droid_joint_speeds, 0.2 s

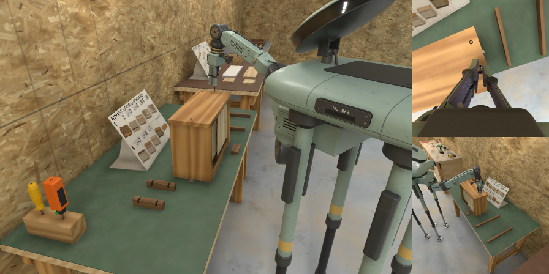R joints 42 115 -77 51 103 -107 -3, 842 -127 338, 13 4 -99, 32 -95 0, 8. Torso joints 604. Base. Camera -295 719 731, 74 -51 -45, -58 -82 -2

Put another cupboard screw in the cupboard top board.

[-0.01, -0.03, 0.00, -0.01, 0.00, 0.00, 0.00, 1.00, 0.000, 0.000, 0.000, 0.00]
